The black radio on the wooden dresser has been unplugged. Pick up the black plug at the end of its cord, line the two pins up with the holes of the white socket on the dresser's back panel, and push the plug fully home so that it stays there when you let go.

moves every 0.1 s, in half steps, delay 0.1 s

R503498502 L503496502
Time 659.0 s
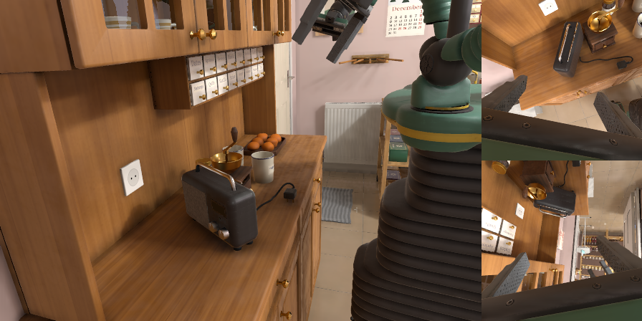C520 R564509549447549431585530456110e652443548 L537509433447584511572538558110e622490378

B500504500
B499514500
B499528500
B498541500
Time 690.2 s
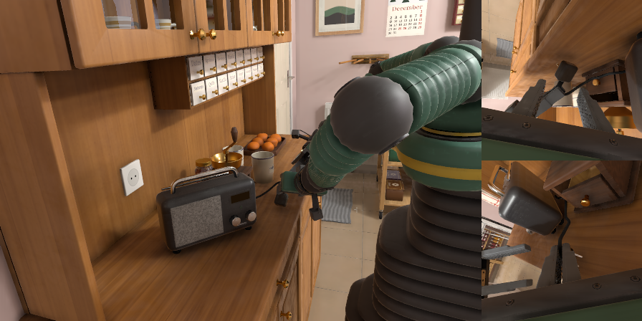C520 R525608488433546441475561575005e628537563 L528605471485553584402480496053e536524349

R502488494481456516500
R504492491481456516500
R504494491481458516500e414512456
R503494492482462514500e425524454
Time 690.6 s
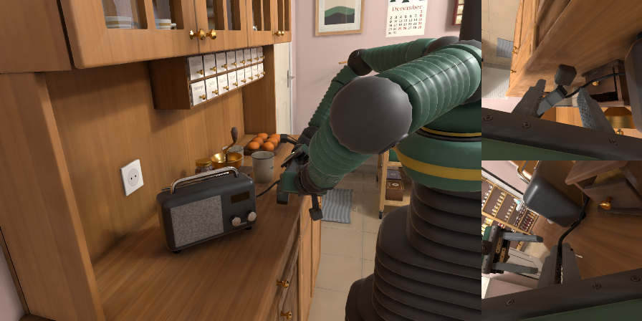C520 R525607488451530418447565555005e607525558 L528605471485553584402480496053e536524349

R501494496487472511500e442528461
R502496497491484506500
R502496497495492504500
hold
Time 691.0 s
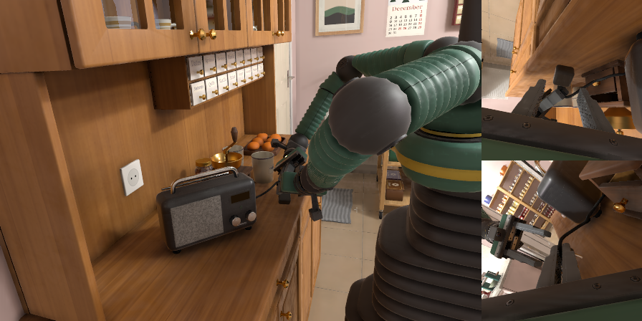C520 R525607487465520409435565539005e595530551 L528605471486553584402480496053e536524349

R503496500
hold
hold
hold
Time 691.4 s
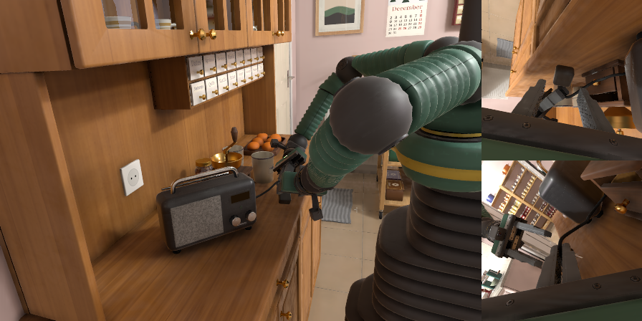C520 R525607487466520408434565539005e595530550 L528605471485553584402480496053e536524349

hold
L500502503503500500497
L498506506507502497500
L496514512513504495500
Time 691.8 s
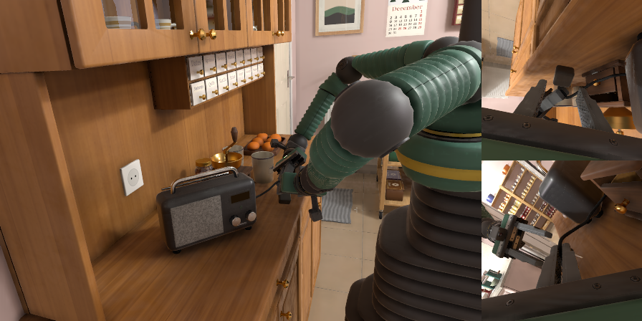C520 R525607487466520408434565539005e595530551 L528605471486552584402480496050e536525349

L496518519519508494500
L495518524522508493500
L497516528520508492500
L497516532513506495500
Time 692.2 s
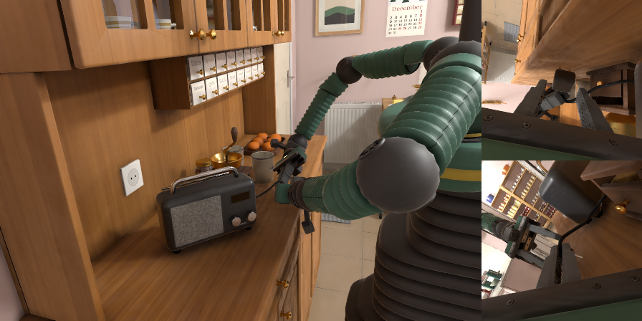C520 R525607487466520408434565539005e595530551 L527609475493540591401486498050e544542345

L498514530
L500510524
L500504514
L500500507
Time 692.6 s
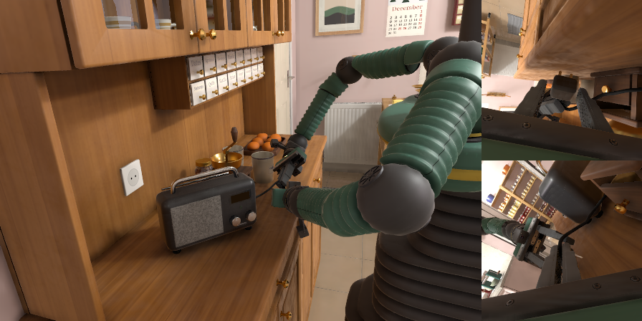C520 R525607487466520408434565539005e595530551 L526613481495537593401488500050e546552349

hold
L503496500
L503496500500500500460
L503496500500500500460
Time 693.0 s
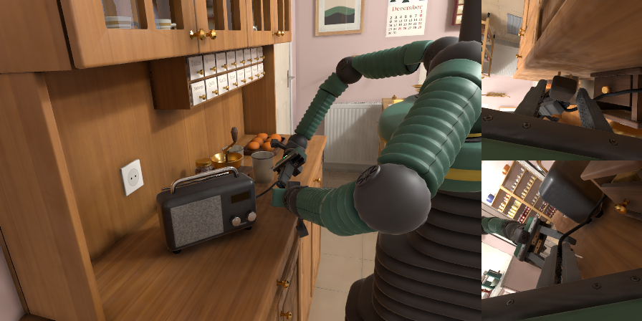C520 R525607487466520408434565539005e595530551 L526613482495537593401487500050e545553350

L503496500502500501460
L503496500502500501490
L503498500500500500490
L503498500500500500490
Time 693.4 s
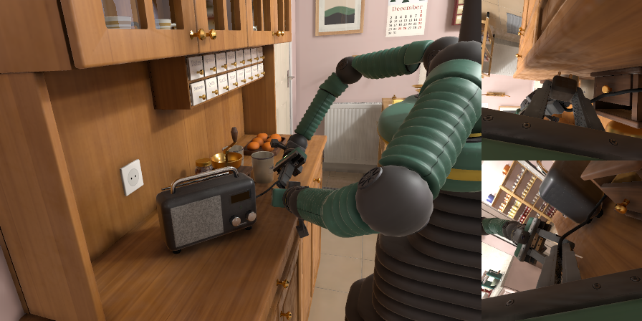C520 R525607487466520408434565539005e595530551 L526613482495536593401487500035e546553349

hold
hold
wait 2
R503498500500500500529
hold
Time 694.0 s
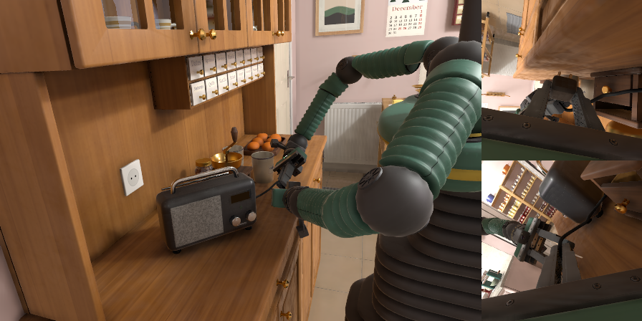C520 R525607487466520408434565539005e595530550 L526613482495536593401487499035e546553349

hold
hold
hold
hold
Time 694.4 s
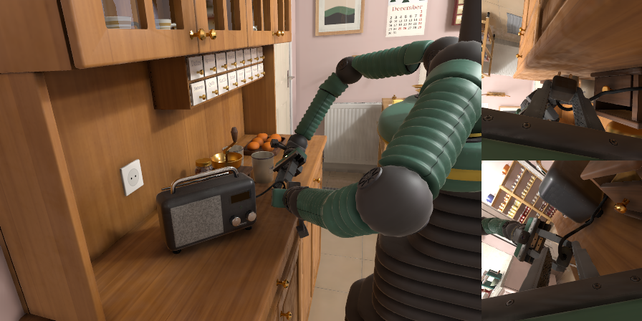C520 R525607487466520408434565539034e595530550 L526613482495536593401487500035e546553349

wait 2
R505496503
R509494511e497488498
R518488523e496478499
R530480536
R543472543 L501492498
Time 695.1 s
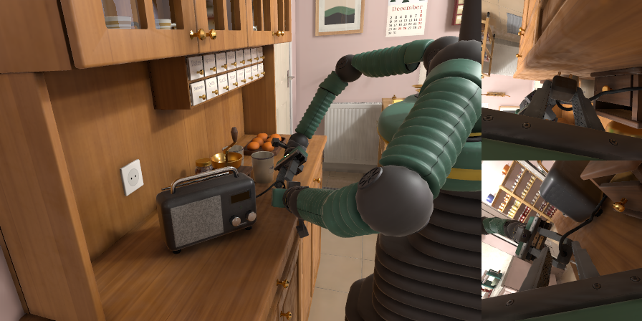C520 R526606489466520408434565539034e594528551 L526613482495536593401487500035e546553350

R552464544503500500500 L498484496
R557458541510500497500 L494472491498498499500
R559456535516500494500 L490456486500498497500
R556452528523498492500e535396506 L483440483496486488500
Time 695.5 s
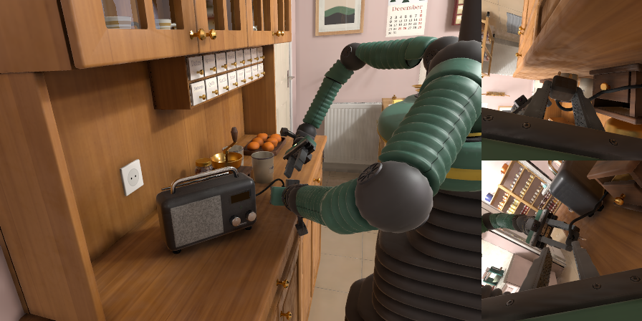C520 R536600498465523409435564541034e601517555 L525610481495537593401488499035e545551349

R554448524527498490500 L474428484494468471500
R546444518529498491500 L469426485490452459500
R537442514527498490500 L466430486490444456500e462386519
R525450510520498492500e506436475 L465436487493442458500e470404525
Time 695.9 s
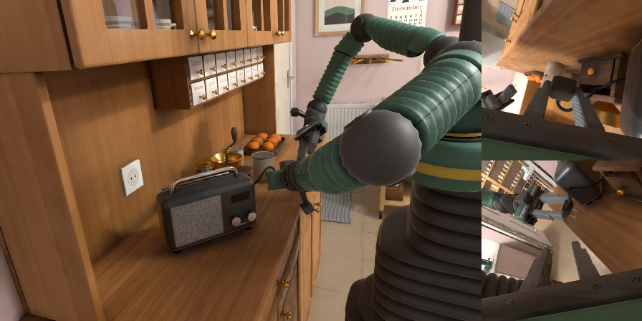C520 R547590503467542415439559553034e608494554 L520597478484543589402506479035e538530348

R512464504513498495500e510446473 L462442488496440460500e476422530
R504478501e502470480 L459446488499438463500e480440532
R503488500503500500500 L458448490503436465500e480458535
L458452490506436467500e480474532
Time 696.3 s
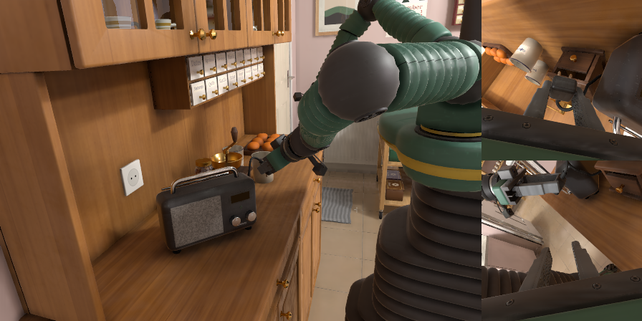C520 R550582505470552420442556559034e610480548 L512585475463555575426531441035e532513354

L457456489509434470500e478492531
L454458489513434472500e476506537
L451462490516434474500e474516543
L448466490521434478500e474524543
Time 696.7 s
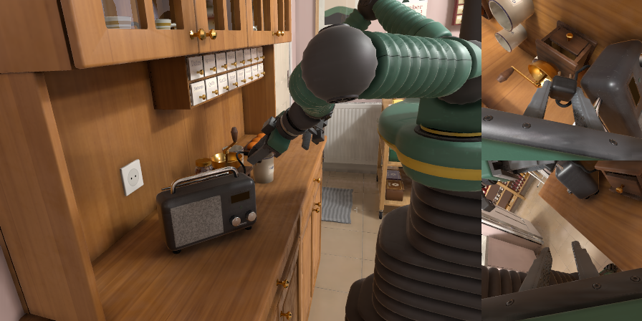C520 R550582505470552420442556559034e610480548 L503576473446562557469548418035e528510361

L445468488524432480500e475530546
L443472487527434483500e478532541
L440476487529434486500e479536544
L439482489534438487500
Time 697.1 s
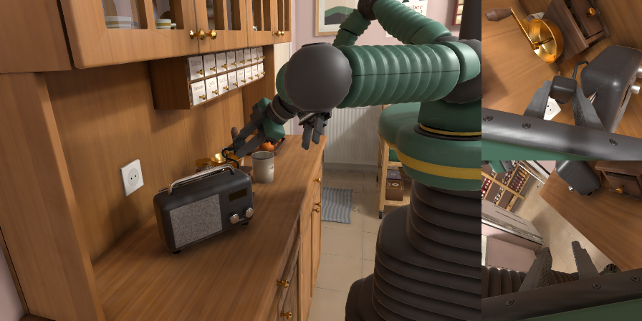C520 R550582505470552420442556559034e610480548 L492570472435565538518563424035e524515369

L437486489539442486500
L435492491545446485500
L433496491548448485500
L430502492550452484500e504562508
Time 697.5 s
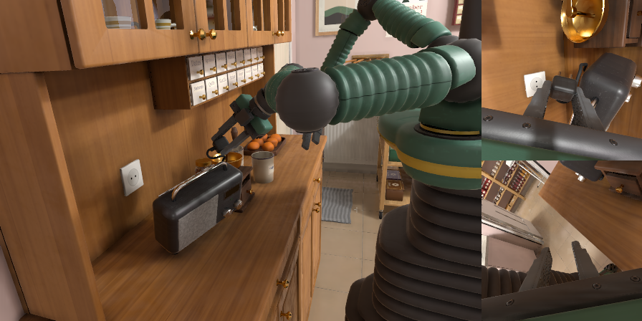C520 R550582505470552420442556559034e610480548 L479568471429565527553574459035e522524374

L427508492552452486500e507568507
L424514493553452484500e508564513
L423518491552452486500e509558519
L423524491552452486500e509556526
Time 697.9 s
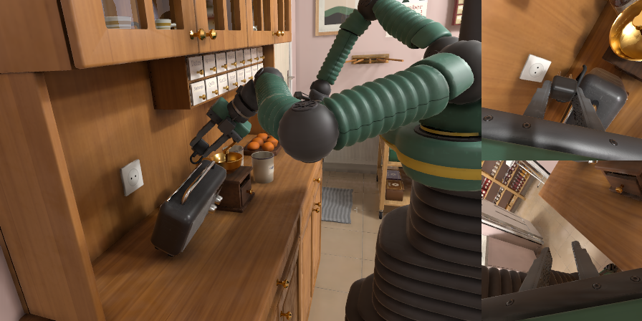C520 R550582505470552420441556559034e611480548 L464570471429565526569572509035e523537376

L423528491552452486500e509554529
L423532491550452484500e509550536
L423538494550454484500
L424546500552454486500
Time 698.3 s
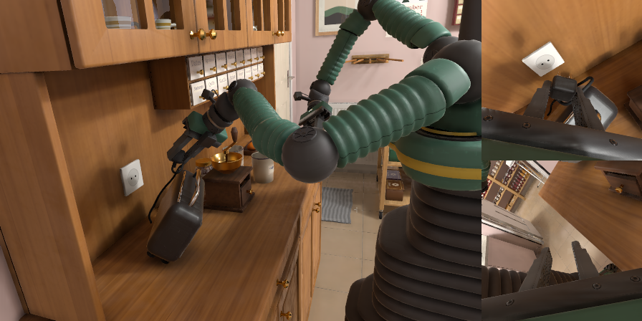C520 R550582505470552420441556559034e610480548 L448576471428565526566550557035e525548382

L423546501551454487500
L433544504545460488500
L448542507538468488500
R498498499 L466546513527476490500
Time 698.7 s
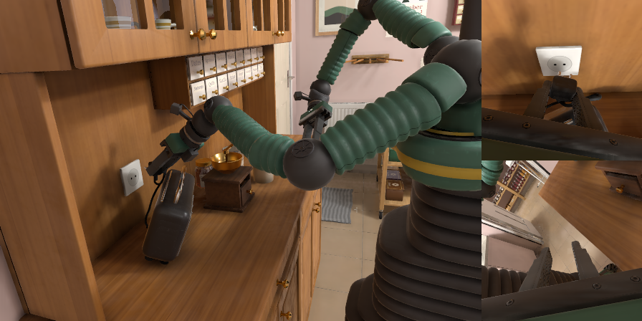C520 R550582505470552420441556559034e610480548 L433584471428564526545516588035e526555391

L480544515515484493500
L491542516
L498540516495500497500
L498502503500500500500
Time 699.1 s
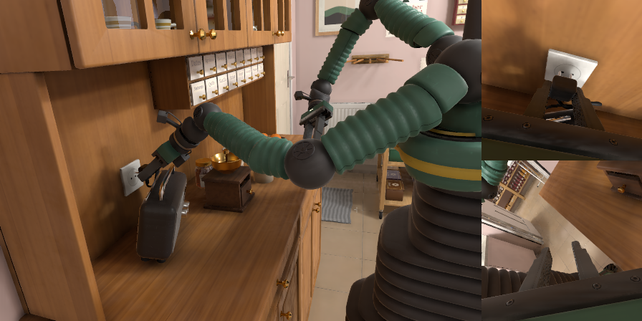C520 R551582504469552420441556559034e610480548 L427586471427562528533497594035e526556395

hold
hold
R502498501
hold
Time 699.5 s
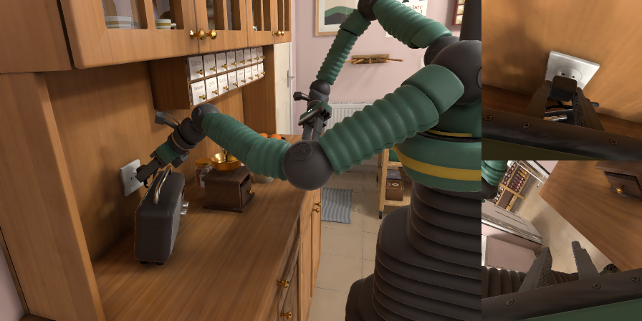C520 R550582505470552420442556559034e610480548 L426587471427562527532496595035e526556394

hold
L503498507
L501496506
hold
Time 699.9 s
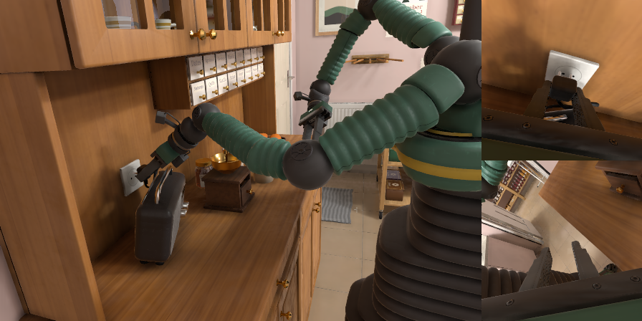C520 R550582505470552420442556559034e610480548 L426586471427562527532496595035e526556394

hold
L504492505
L504488505
L502482504
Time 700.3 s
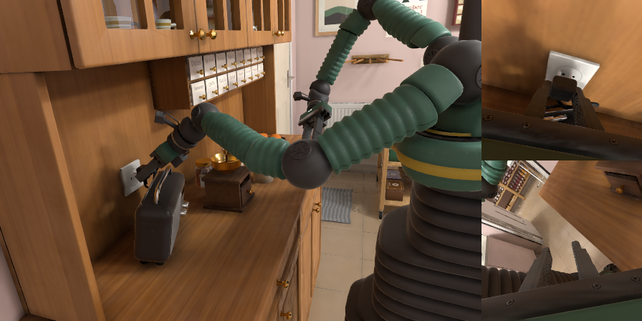C520 R550582505470552420442556559034e610480548 L426586471427563527532497595035e526555394

L502478504
L502474501
L502472501
L500474500
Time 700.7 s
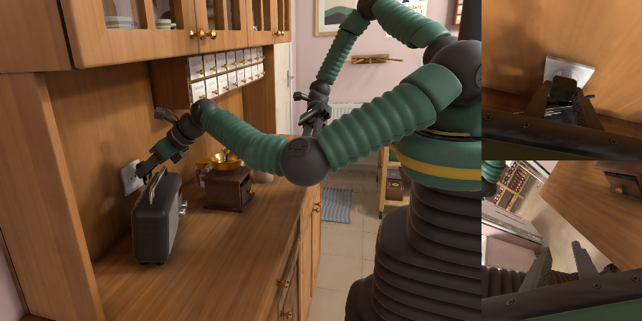C520 R550582505470552420442556559034e610480548 L426583472427563527533497594035e525554394

L500476500
L500476500
L502476501
L503480500
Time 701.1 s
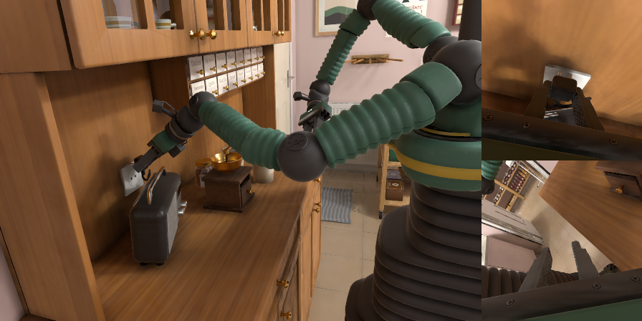C520 R550582505470552420442556559034e610480548 L425579472427562527533497594035e524551395

L503486500
hold
hold
hold
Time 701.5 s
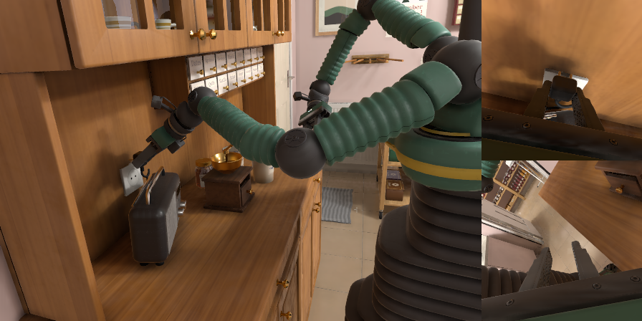C520 R550582505470552420442556559034e610480548 L425577472427562527533497594035e524550395

hold
hold
L504494498
L505494496
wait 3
L502496494500500497500
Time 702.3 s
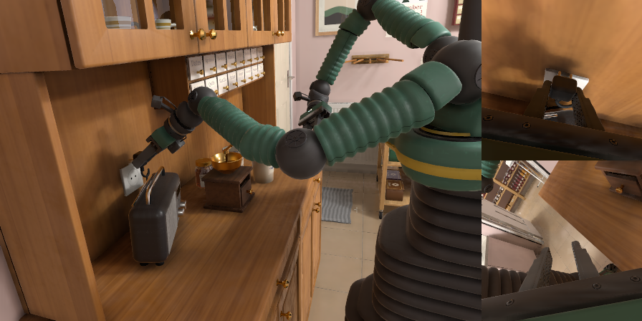C520 R550582505470552420442556559034e610480548 L425577472427562527533497594035e524550394

L500498486498500496500
L497502473496502492500
L493506461495502489500e498492496
L493506455494502488500
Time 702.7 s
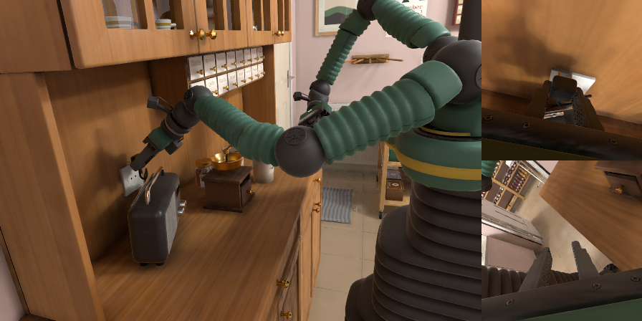C520 R550582505470552420442556559034e610480548 L424578468430566526533498594035e523549393

L494508454494500488500
L495506452494500488500
L495508452494500488500
L494506454
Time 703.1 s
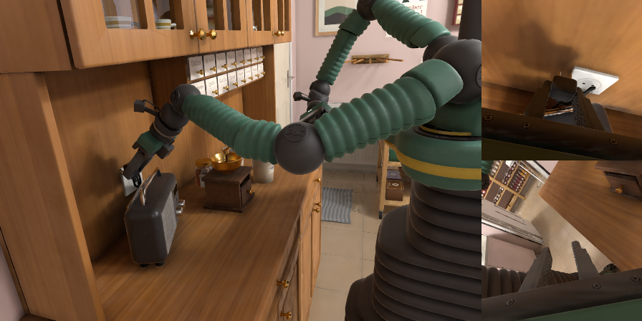C520 R550582505470552420442556559034e610480548 L421580459435573524534499594035e523547392

L493504458498500496500
L494502467
L496500478
hold
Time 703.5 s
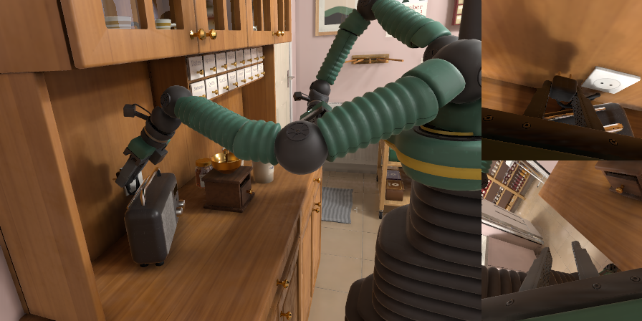C520 R550582505470552420442556559034e610480548 L419582451438575523534500594035e523545389

hold
L503496500
hold
hold
L502494504503500507500
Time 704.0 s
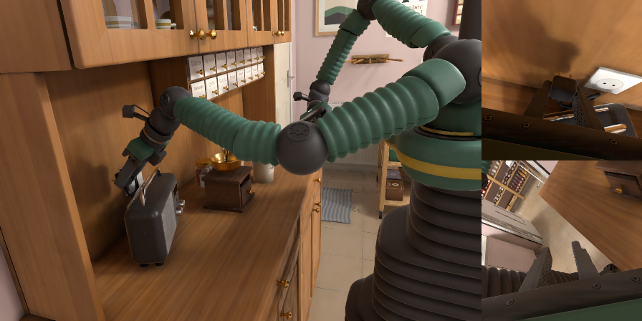C520 R550582505470552420442556559034e610480548 L419582451437575523534500594035e523546388

L503490510506498512500
L504484518512494521500
L506474529516490529500e523550495
L510468541517490534500e527558504
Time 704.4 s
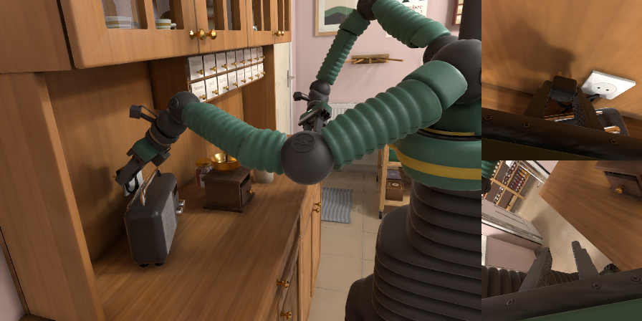C520 R550582505470552420442556559034e610480548 L419580453429566525531498595035e525549386

L512466548517490534500
L516468553516490529500
L519472553514492522500e509522521
L515478540510496514500e501504516
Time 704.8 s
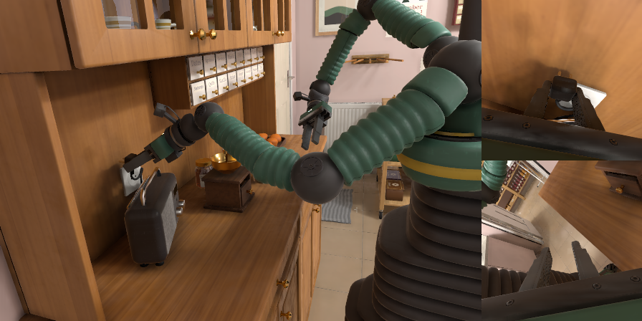C520 R550582505470552420442556559034e610480548 L422574464415546526525492597035e530560388

L511486525506498509500e497496508
hold
L503494502502500501500
hold
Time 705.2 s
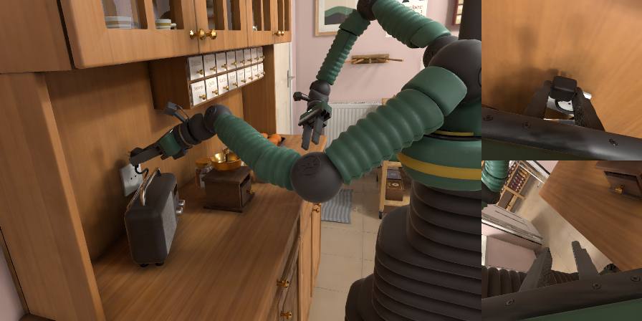C520 R550582505470552420442556559034e610480548 L423573468412541526524490597035e530560390

hold
hold
L505496506502498501500
L510494514503498502500
L515494530505496503500e493496520
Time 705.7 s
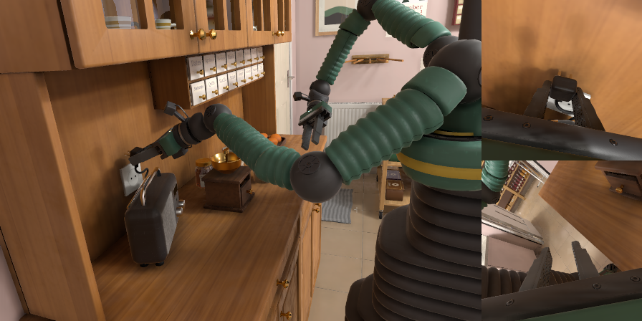C520 R550582505470552420442556559034e610480548 L423572469412541526523490597035e530560390

L519492543505496503500e490488525
L523496551506494502500e487482532
L527502556506494499500e484476536
L527508556505494496500e487480542
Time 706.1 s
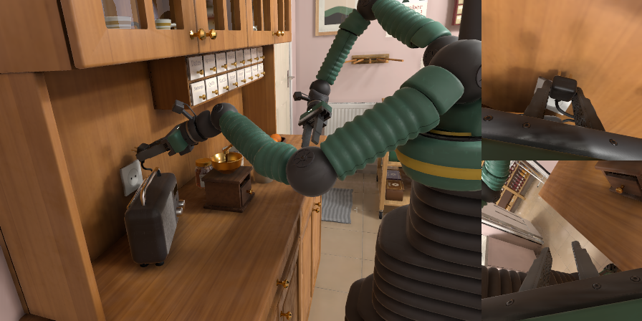C520 R550582505470552420442556559034e610480548 L427572477411539524520487597035e528559395

L526514553503496492500e487480545
L526520550503496490500e487476545
L524526546502494487500e491476547
L523530541503494485500e497486549
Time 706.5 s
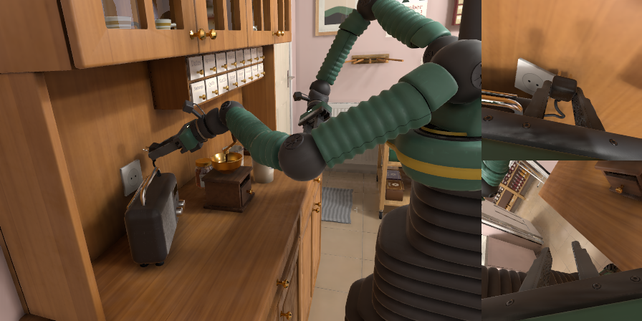C520 R550582505470552420442556559034e610480548 L432576488412542521515485598035e525554403

L520536534503494482500e502494548
L516540529502496480500
L515544523502496480500
L513544516502494480500
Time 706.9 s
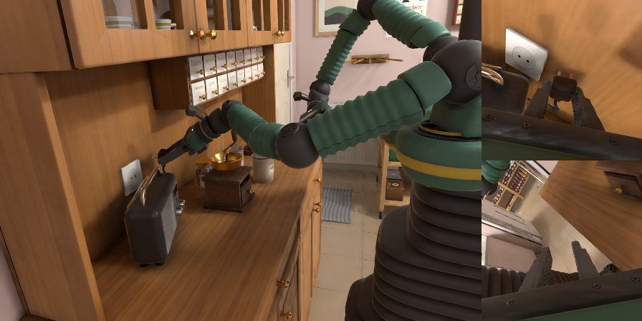C520 R550582505470552420442556559034e610480548 L435584495417553517509482598035e526552413

L510546510502494480500
L507542505501496481500
L504536501500496483500
L504524498500496486500
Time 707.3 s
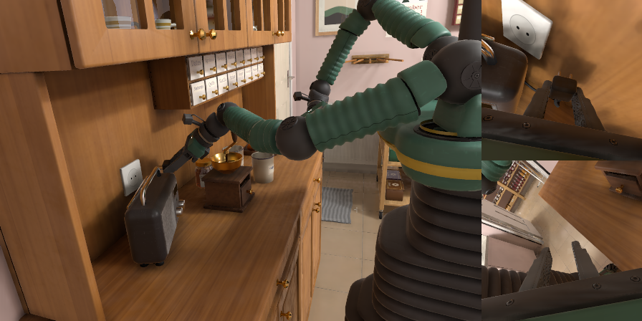C520 R550582505470552420442556559034e610480548 L437595498425564514502481598035e527550420

L502514497
L501504498502500497500
hold
hold
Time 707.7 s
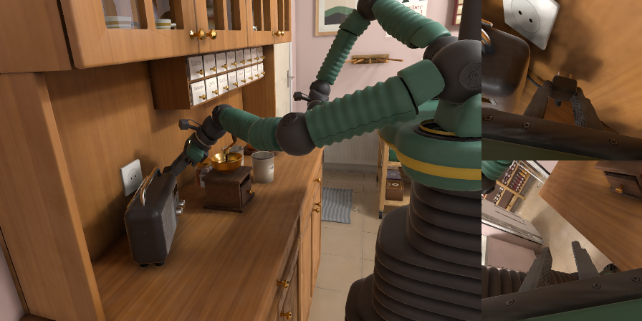C520 R550582505470552420442556559034e610480548 L437599498429569512499481598035e527549423

L504496498
hold
hold
L503496495
L503496490
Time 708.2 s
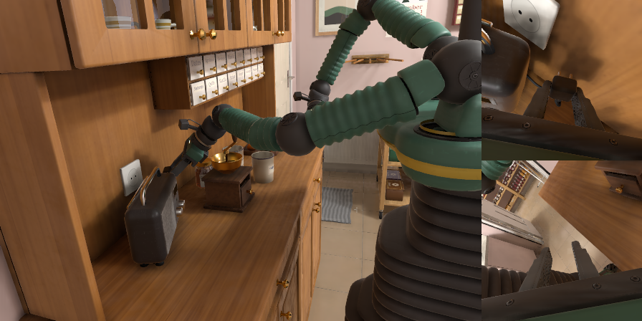C520 R550582505470552420442556559034e610480548 L437599498429569512499481598035e527549423

L503498482
L502500477
L504500471
L503500468
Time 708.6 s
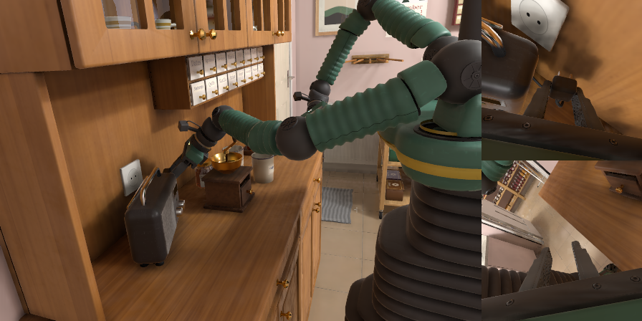C520 R550582505470552420442556559034e610480548 L437599495429569513499481598035e527550420

L502500462
L499500450e493502458
L497502442e492502450
L495502438e496508450
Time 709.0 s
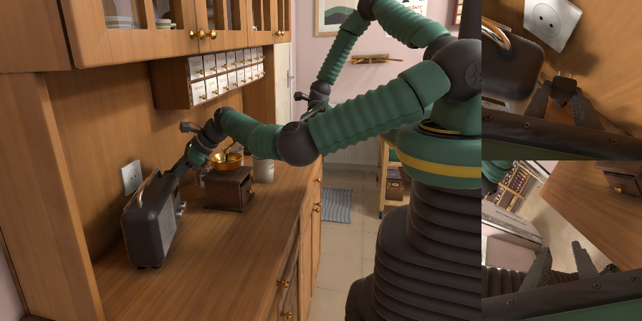C520 R551582506469552420441556559034e610480548 L438599489428569512499482598035e526552413

L496502440e501514457
L492504435
L496502443
R499496494 L496502440
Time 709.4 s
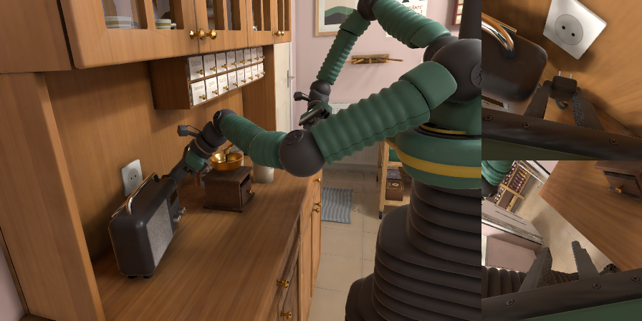C520 R550582505470552420441556559034e610480548 L438599480429569512499482598035e526554404

L495500445
L497498446
L499498450
L498500452
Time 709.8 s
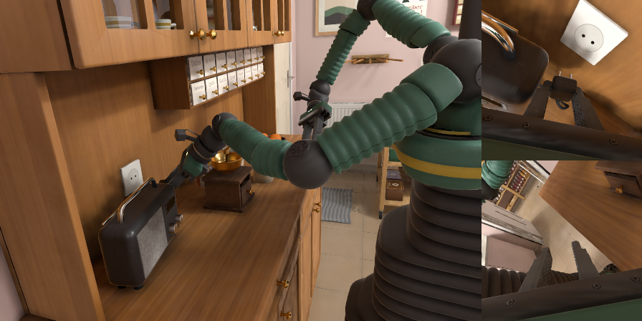C520 R550582505470552420441556559034e610480548 L438600471429569513500481598035e527556395

L498500462
L497498473500500500500
L497496480
L496496485
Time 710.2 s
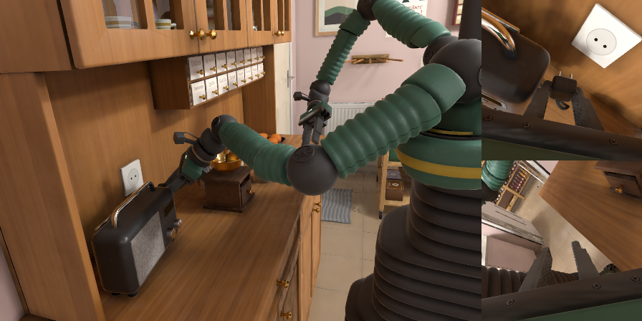C520 R550582505470552420441556559034e610480548 L438600466429569513500481598035e528557391

hold
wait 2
L501494498
L503490507500502500500
L500482517496510502500
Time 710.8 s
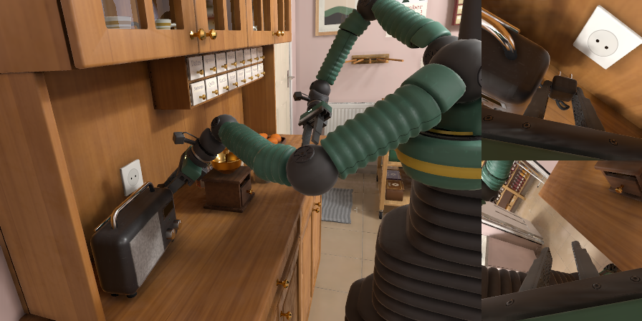C520 R550582505470552420442556559034e610480548 L438600466429569513499481598035e528557391

L495474524492518504500
L489472522489522505500
L483470517488526506500
L479472512489528509500
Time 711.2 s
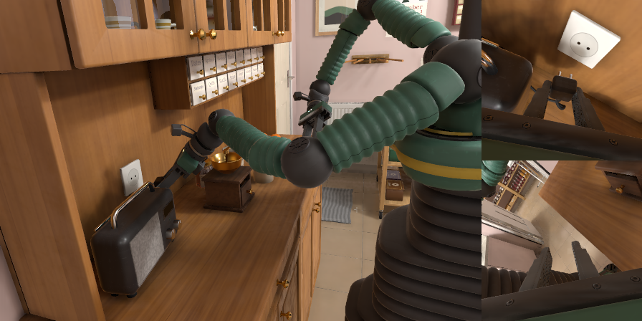C520 R550582505470552420442556559034e610480548 L436595471429568517512488598035e526554392

L474474509489528509500
L472480505490524507500e493486503
L470486504493518507500e494490508
L477490501497510505500
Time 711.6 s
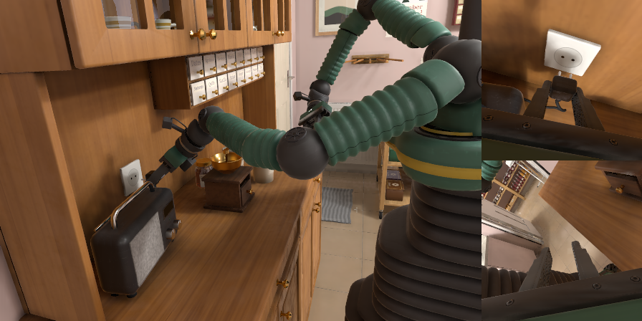C520 R550582505470552420442556559034e610480548 L430591473429566525531497595035e524549391

L487492501
L496496499
hold
hold
